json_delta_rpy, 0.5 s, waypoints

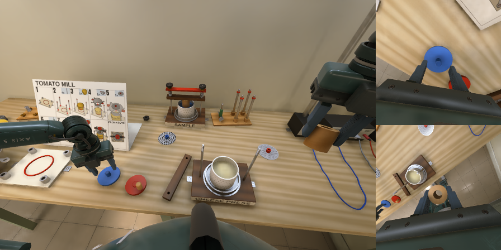R 331 -234 346, 0 0 -100, -42 -91 0, 39. L 383 344 54, 0 0 -100, 44 -90 0, 54. Base. Head 5 42. Camera 112 7 547, 74 6 -67, 9 -100 0

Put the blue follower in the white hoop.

{"right": {"position": {"x": 0.3, "y": -0.3, "z": 0.1}, "grip": 0.31}, "left": {"position": {"x": 0.7, "y": 0.3, "z": -28.6}, "rotation": {"roll": 0.1, "pitch": 0.0, "yaw": -0.1}, "grip": 0.34}, "base": {"forward": 0.0, "left": 0.1, "turn_left": 0.0}, "head": {"pan": -0.2, "tilt": 0.0}}
